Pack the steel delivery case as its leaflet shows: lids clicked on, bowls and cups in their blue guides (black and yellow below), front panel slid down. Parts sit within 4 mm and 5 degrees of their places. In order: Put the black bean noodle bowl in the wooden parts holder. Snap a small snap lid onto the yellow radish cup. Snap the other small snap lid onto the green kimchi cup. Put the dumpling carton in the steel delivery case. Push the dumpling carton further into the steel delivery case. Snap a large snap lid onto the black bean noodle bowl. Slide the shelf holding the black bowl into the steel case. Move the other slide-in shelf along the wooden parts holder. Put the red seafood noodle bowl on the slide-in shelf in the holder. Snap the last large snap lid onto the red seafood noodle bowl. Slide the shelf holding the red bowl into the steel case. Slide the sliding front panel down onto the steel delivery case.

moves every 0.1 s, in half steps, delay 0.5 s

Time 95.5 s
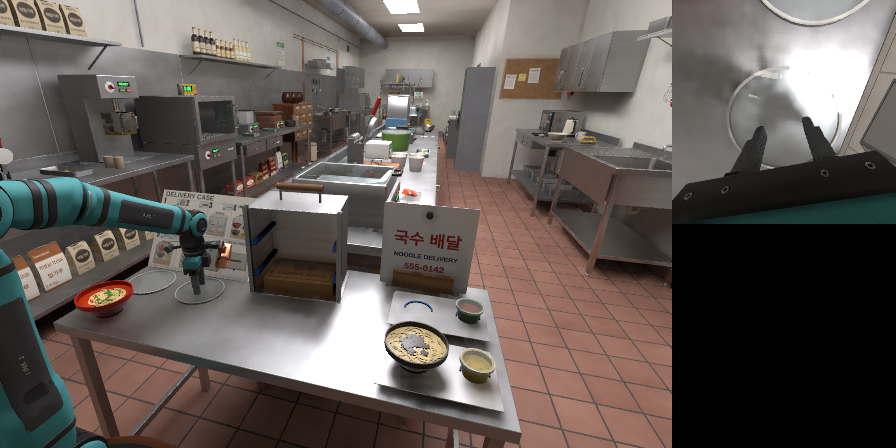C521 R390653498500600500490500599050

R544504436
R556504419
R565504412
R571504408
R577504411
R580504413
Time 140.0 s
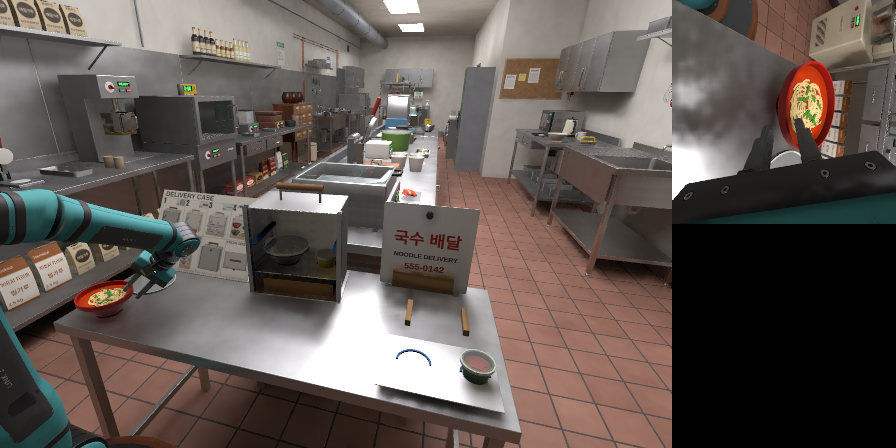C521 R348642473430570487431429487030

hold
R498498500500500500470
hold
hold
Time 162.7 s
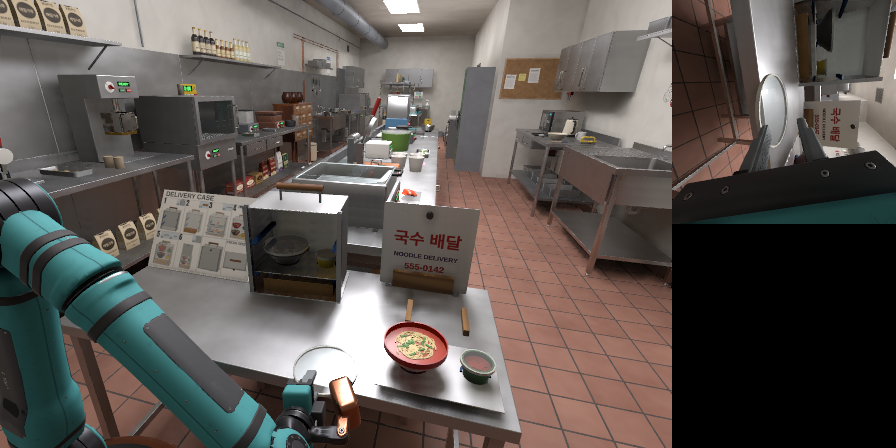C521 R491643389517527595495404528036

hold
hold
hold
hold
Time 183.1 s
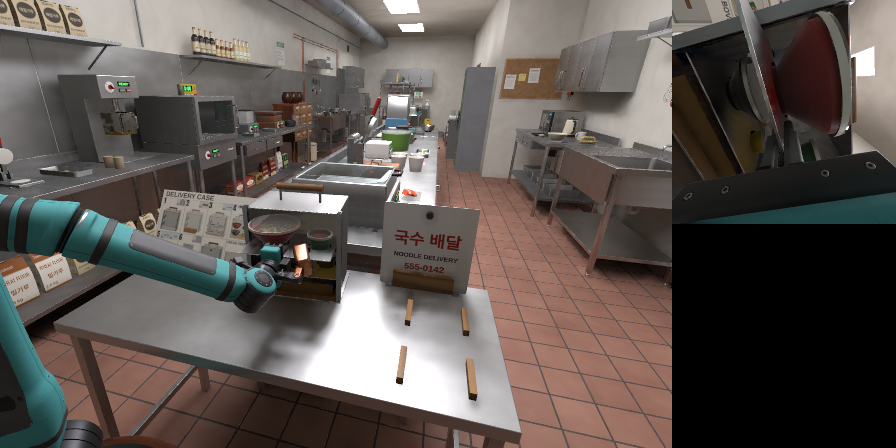C521 R466607484518501598500400501003

R505492538
R504492530
R502492522
R501492516
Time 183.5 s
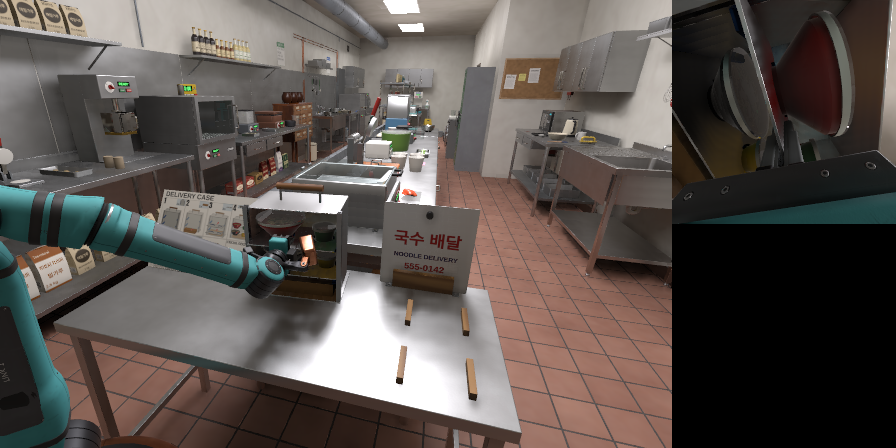C521 R469607498518501598500400501003

hold
R499492504
hold
hold
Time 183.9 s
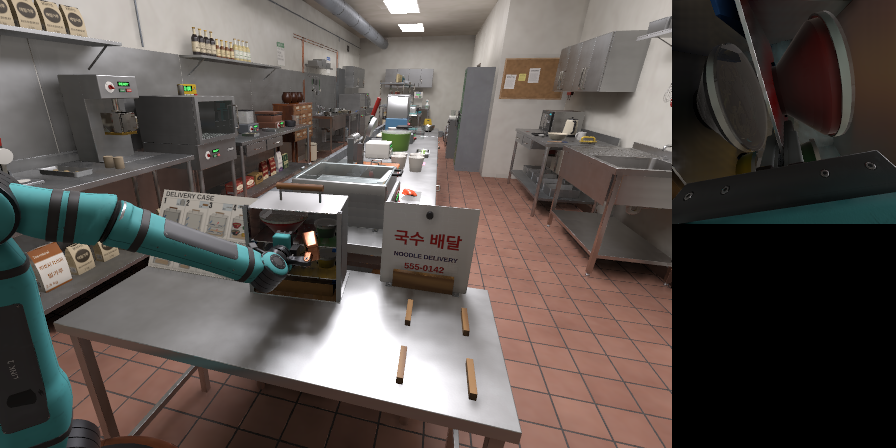C521 R470607504518501598500400501003

R498494500
R497494494
R497496493
R497496493
R497496492
R497498494498500500512
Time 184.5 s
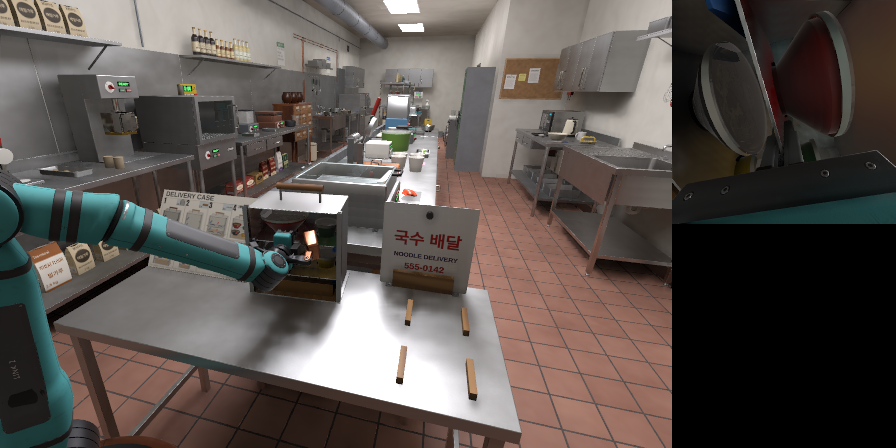C521 R470607505519501598500400501003

hold
hold
hold
hold
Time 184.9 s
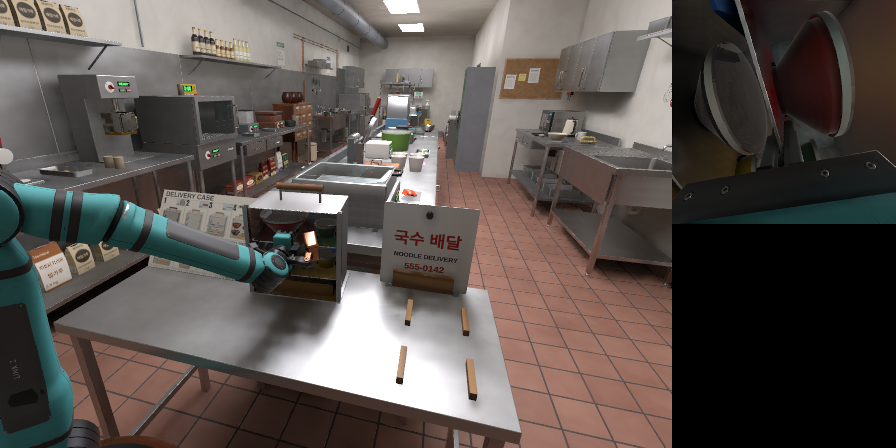C521 R470608505518500598500400500003

R497498493
R495498487
R493496473
R491496461
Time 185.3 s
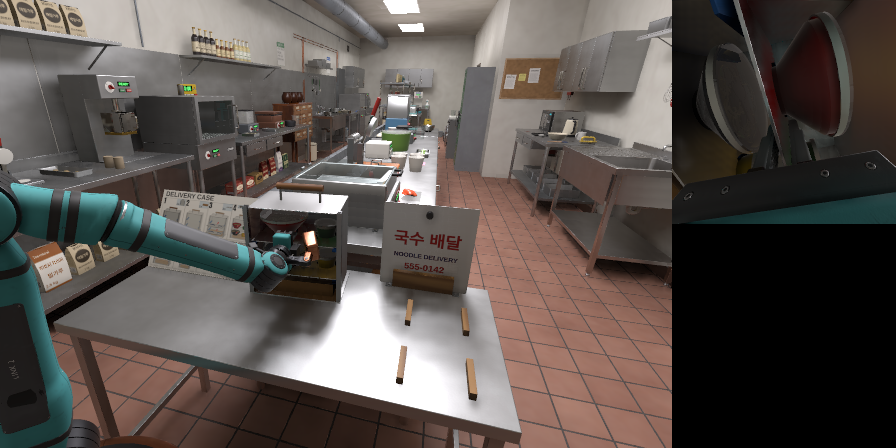C521 R470608505518501598500400501015

R487498443
R485498432
R484498422
R483498422
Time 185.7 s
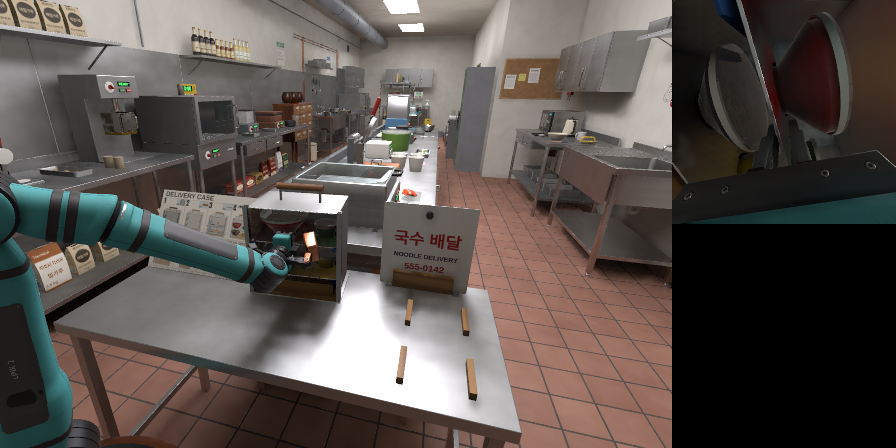C521 R470608503518501598500400501015

R485498430
R488496443
R490498459
R493496473
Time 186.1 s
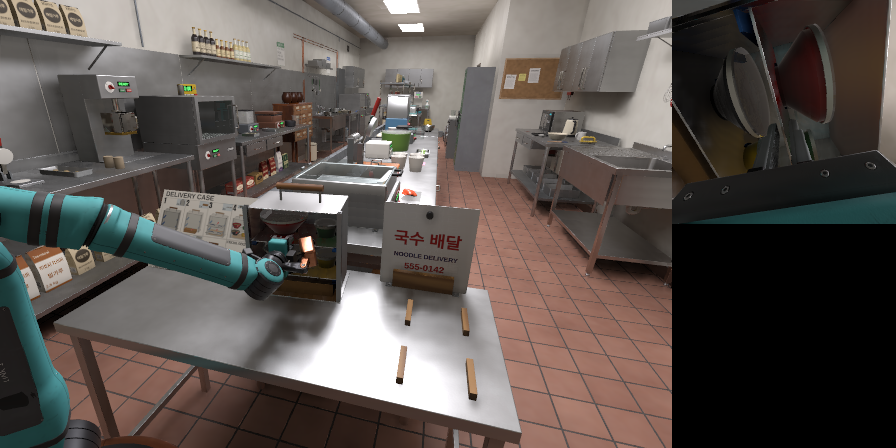C521 R468608494518501598500400501015

R495498485
R497498492
hold
hold
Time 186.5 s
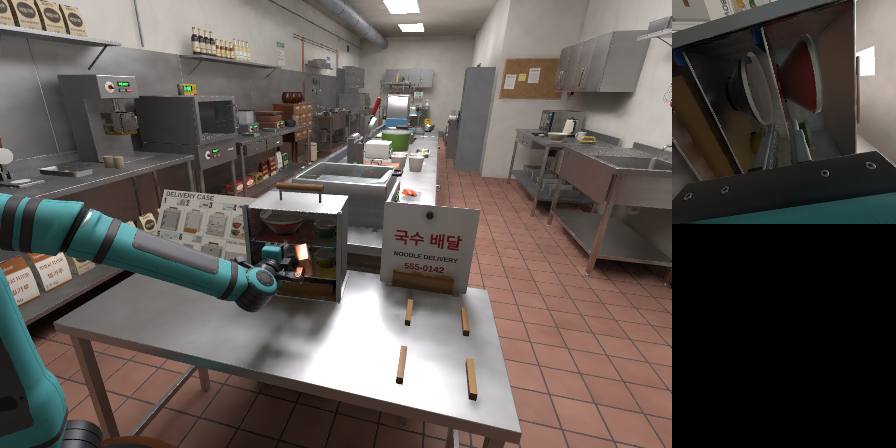C521 R466608483519501598500400501015

R498496488500500498500
R500494478497498494500
R514488467494496489500
R533480461490494480531
R560470458485494473500
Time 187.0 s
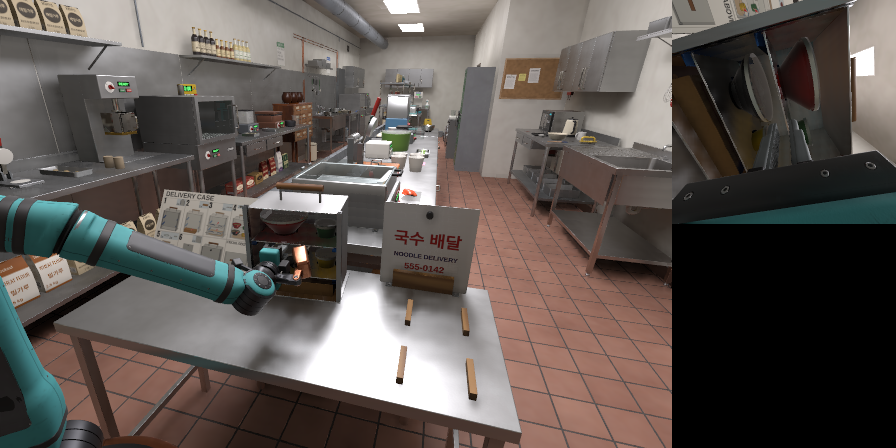C521 R465608480518501598500400501015

R582462459481492466500
R596456465479492461500
R606454471478490459500
R611456482480490460500
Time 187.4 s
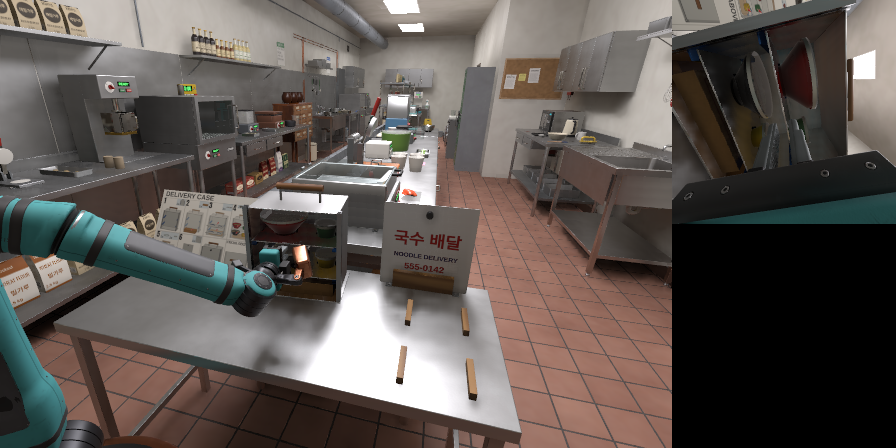C521 R467607477517502598496400503015

R614458492480490460500
R617460500480492460500
R619462508480492460500
R620464514479492461500
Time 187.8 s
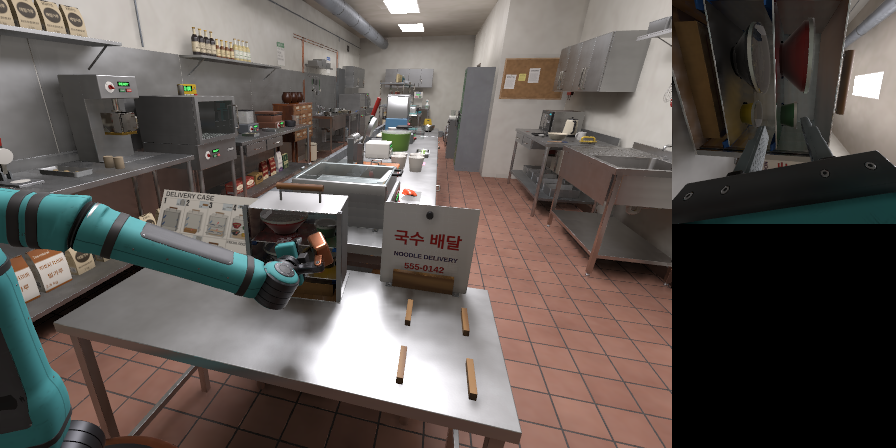C521 R483600470513512598473405515046

R623466520479492460500
R622468525479490460500
R623470528480490459500
R622472533480492461500
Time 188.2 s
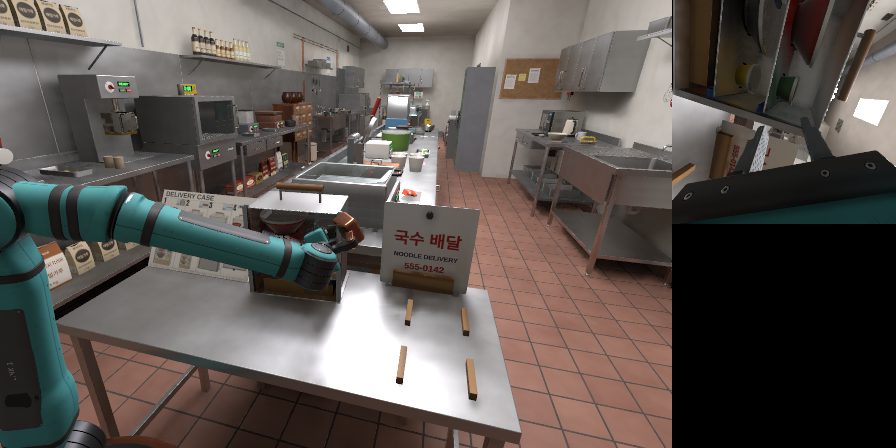C521 R501594469511520597453415523046

R622472535479492459500
R620472538480492460500
R620474539479492459500
R616478542481492459500
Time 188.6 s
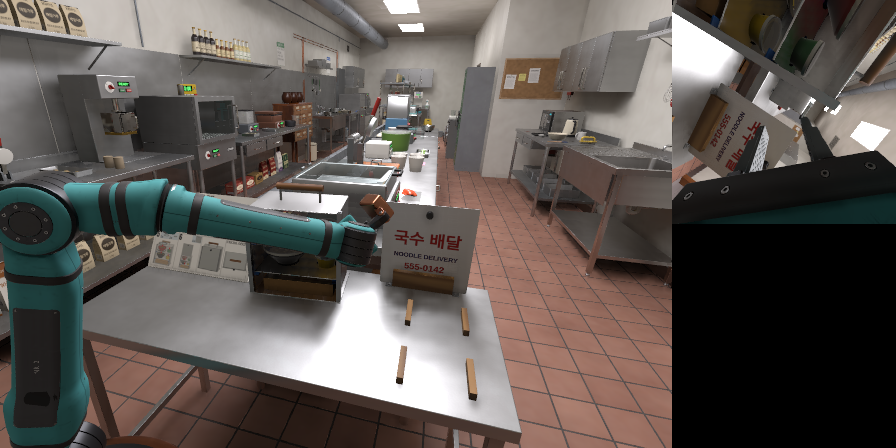C521 R525589474511531594431434530046

R614478542480490460500
R608482542480490460500
R600484543480492460500
R583488540481492462500
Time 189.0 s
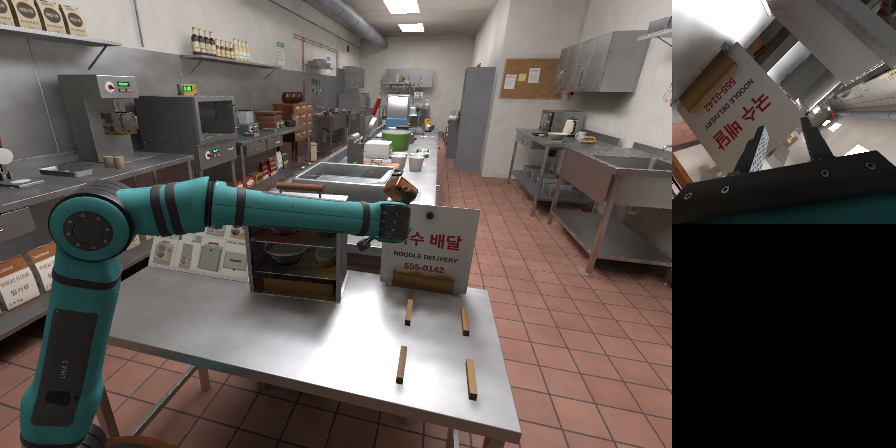C521 R543585480514539591418454533046

R563492534485494467500
R538496523490496477500
R520500518495498486500
hold
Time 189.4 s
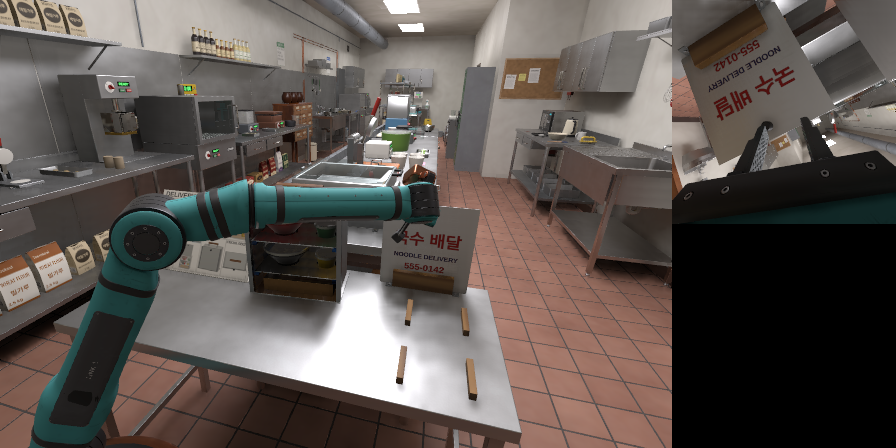C521 R563582487519546587408478531046

R502502504
hold
hold
hold
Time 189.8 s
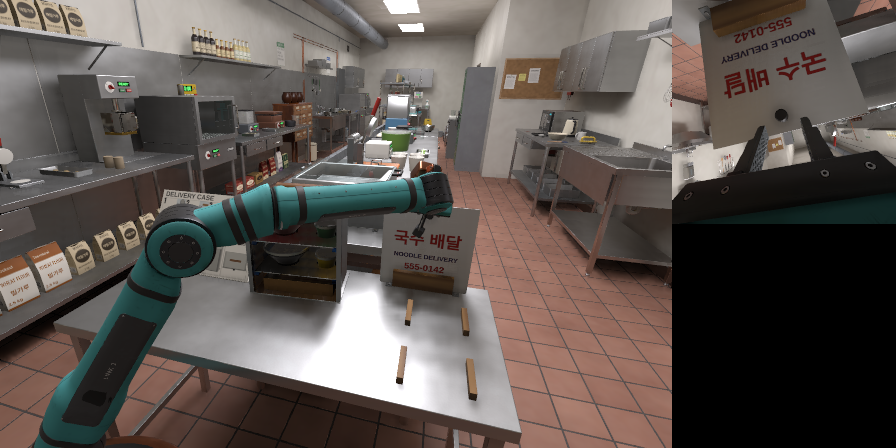C521 R573582493524550583404498529046

R500500504
R503506512498498500500
R506514523
R509518531
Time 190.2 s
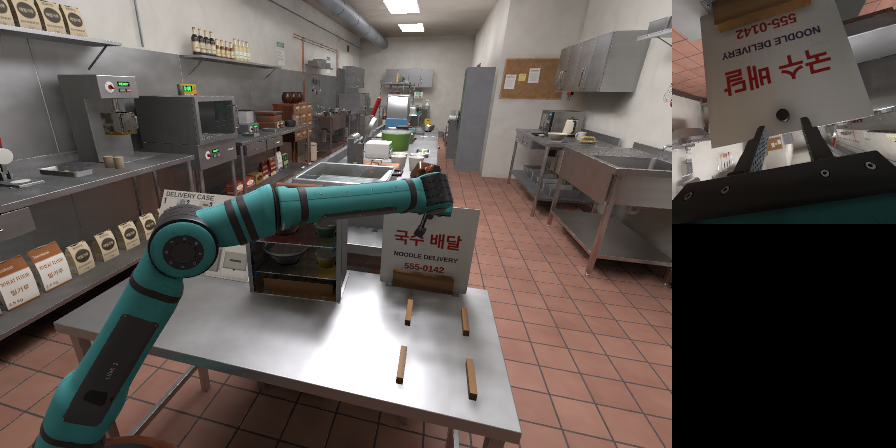C521 R574582494525550583404500529046

R509516531
R507514529
R506514525
R502510520
R501504512
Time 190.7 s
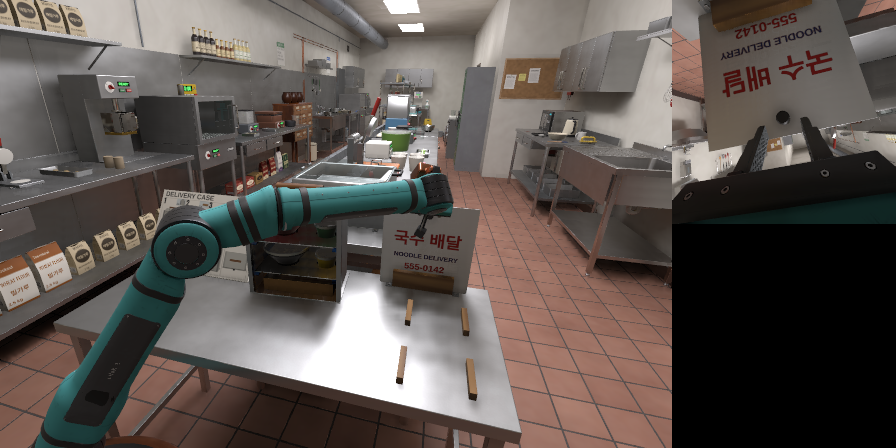C521 R575585497524551583404500528046

hold
hold
R498496498500500498460
R498496498500500498460
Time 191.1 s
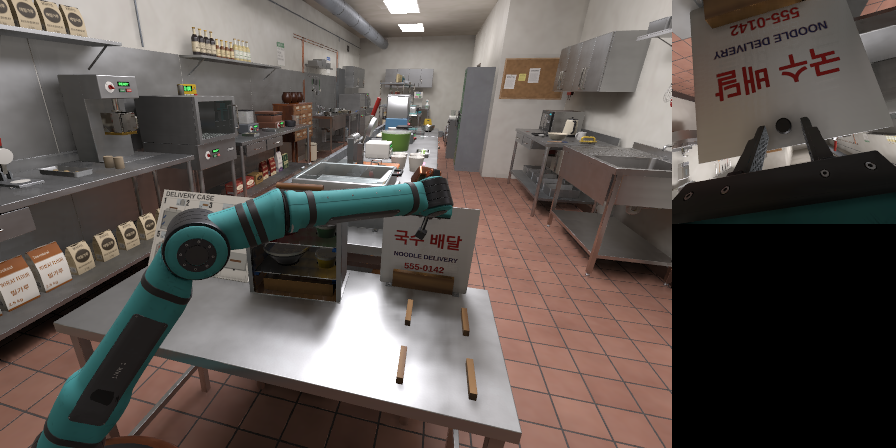C521 R577588502524551583404500528046

R498496498500500500460
hold
hold
hold
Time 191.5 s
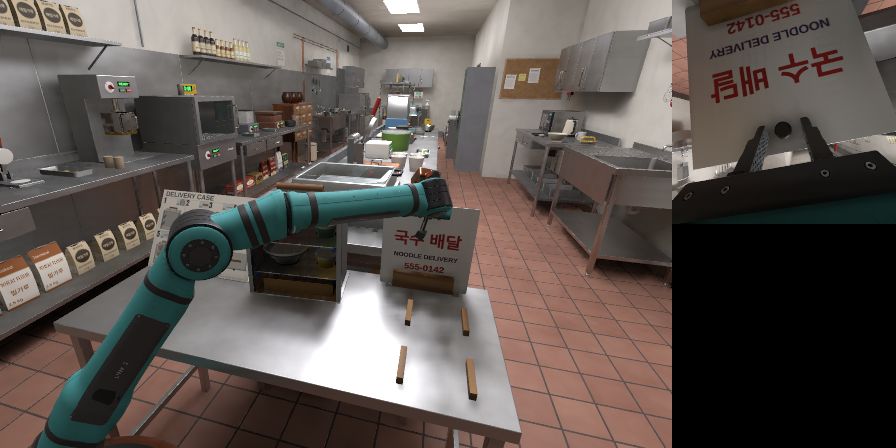C521 R577588503524551583404500528046

R496490498
R496482498
R496466498
R496448498
R496436496
R498430496502500498500
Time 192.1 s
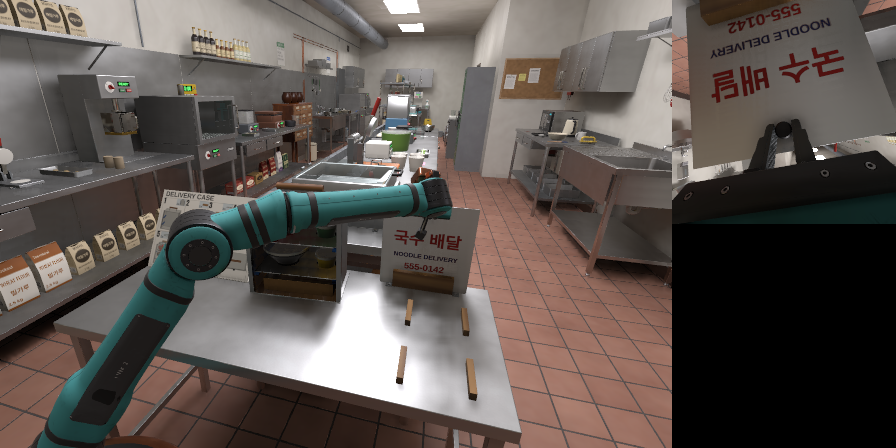C521 R577588503524551583404500528022

R495426489
R490426483
R481432472
R474438461
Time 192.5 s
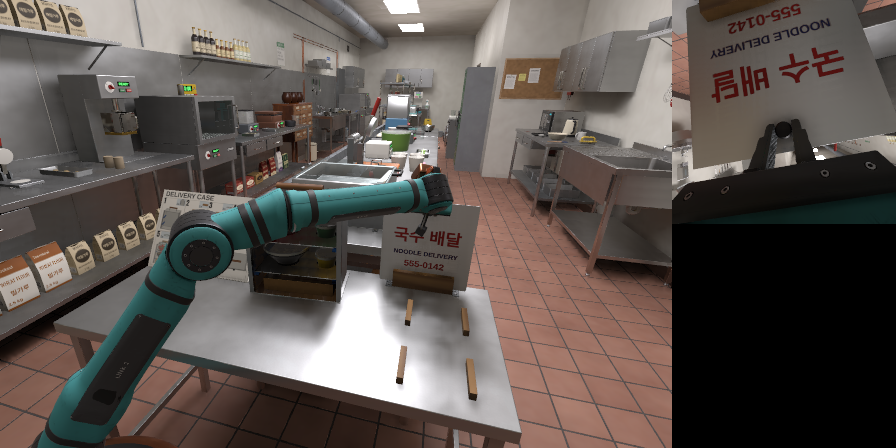C521 R577585503524551583404500528022

R465442448
R458440436
R449434423500498498500
R442428414
